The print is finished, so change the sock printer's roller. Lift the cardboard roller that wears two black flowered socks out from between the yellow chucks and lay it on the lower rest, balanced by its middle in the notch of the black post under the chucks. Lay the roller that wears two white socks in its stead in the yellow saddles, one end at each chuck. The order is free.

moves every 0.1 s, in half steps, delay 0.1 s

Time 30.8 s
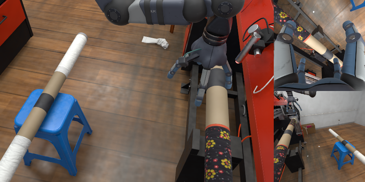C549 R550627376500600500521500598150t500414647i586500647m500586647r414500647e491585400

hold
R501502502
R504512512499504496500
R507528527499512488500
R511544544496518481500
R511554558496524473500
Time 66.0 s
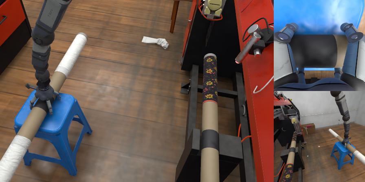C549 R378786472483598504583512555143t500420646i580500647m500579647r421500646e407660466

Rt500503500i498500500m500498500r502500500
Rt500506500i495500500m500495500r506500500
Rt500509500i492500500m500492500r509500500
Rt500510500i490500500m500490500r510500500
Rt500508500i489500500m500489500r510500500
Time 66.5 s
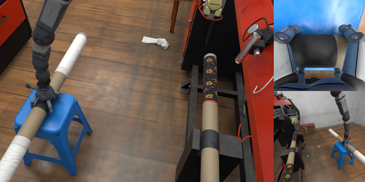C549 R378786472483598504583512555126t500430647i572500647m500571647r430500646e407660466

Rt500506500i489500500m500489500r511500500
Rt500492500i489500500m500489500r511500500
Ri501500500m500489500r512500500
Rt500499500i498500500m500499500r502500500
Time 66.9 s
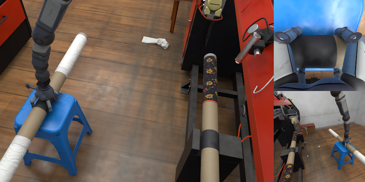C549 R378786472483598504583512555117t500426647i564499647m500559647r441500646e407660466

R499500498t500517501i479501499m500483499r517500499
Rt500531499i459501494m500465493r535500493
Rt500536497i449502488m501451486r549499486
Ri456505488m505454485r547495485
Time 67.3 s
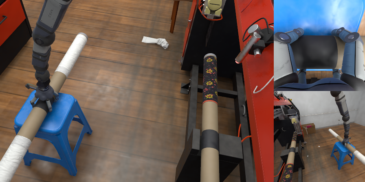C549 R378787471483598503583513555096t500439646i551494646m493552646r448507646e407661465

Ri462510489m510457486r544489485
Ri465514489m513458486r542485485
Ri465515489r542483485
Ri465517489m514458486r542482485
Ri465518489r541481486
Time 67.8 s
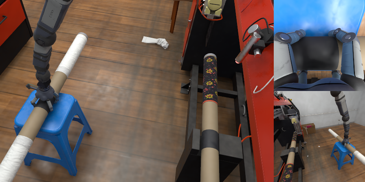C549 R379787471483598503583513555094t500441646i549493646m492550646r450510646e408661466

R497490502i465520489m515458486r540479487e488488501
R497480502i465521489m516458486r539478487e488478501
R494468502i465522488m517458486r539477487e488468501
R494458499t499525497i465523487r539476486e489458502
R496440498t499525497i465525487m518459486r540475486e461430510
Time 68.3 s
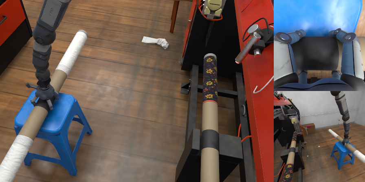C549 R379783472483598504583512555094t500441646i549494646m492550646r450510646e407656465

R497432499497500499500t499525498i465526487m519460487r540474486e450420515
R494438502t499525497i465527486m520461487r540472485e465432512
R498448501e486446507
R503450498t499525498i465528486m521461487r540470485e489448505
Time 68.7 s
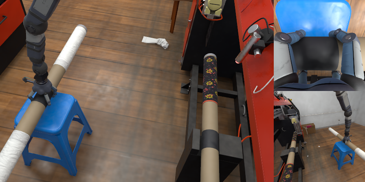C549 R378771472483598504583512555094t500441646i549495646m492551646r450510646e402642466

R497450499e489448505
R494452502t499525498m522460487r540468484e492452506
R497452502t499525498m523460487e492450506
R500454500t499525497i464528486e493452505
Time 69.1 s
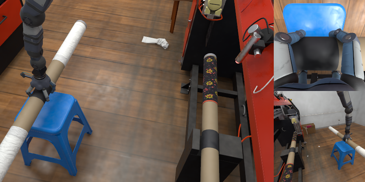C549 R379762472483598504583512555094t500441646i549495646m493551646r450510646e402633466

R497452499t498525497m524460486e489450505
R497454499t498525497e491452504
R497452499497500499500t498525498m524460486e489450505
R497452499t498525498m525460486e489450505
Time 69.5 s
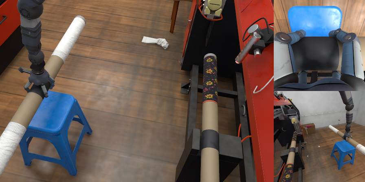C549 R379753472483598504583512555094t500441646i550495646m493551646r450510646e402624466

R497454499t498525498e493452505
R498452501t498525498m526460486e491452504
R500452500t498525497e489450505
R496454501t498525497m527460485e492454503
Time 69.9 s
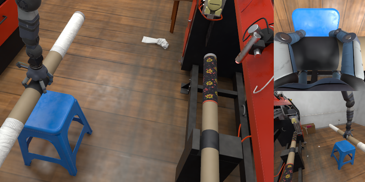C549 R379744471483599504583512555094t500441646i550495646m493551646r450510646e402616467

R496452501t498525497e491452504
R498452501t498525497m528460485e491450504
R498456501t498525498e497456502
R497464499t498525498m529460485e513468498
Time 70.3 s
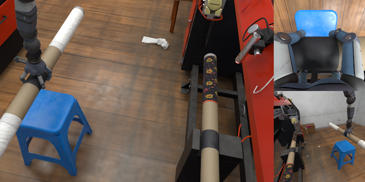C549 R379736472483599504583512555094t500441646i550494646m493551646r450510646e402607466

R499476498t498525498e509478499
Rt498525497e497486502
Rt498525497
Rt498525497
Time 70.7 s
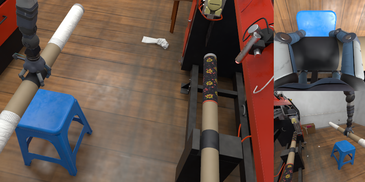C549 R379733471483599504583512555094t500441646i550494646m494551646r450510646e405606466

Rt498525497
Rt498525497
R498494501t498525497
R515498497497500499500t498525497
R553510485495498493500t498525497
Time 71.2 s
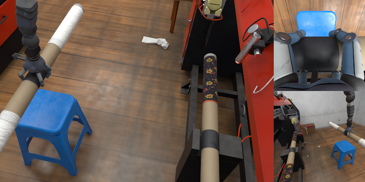C549 R380733471483599503583512555094t500441646i550494646m494551646r450510646e405606466

R610524470494498485500t498525497
R670534453491498477500t498525497
R722530442490498471500t498525497
R767516433488498465500t498525498
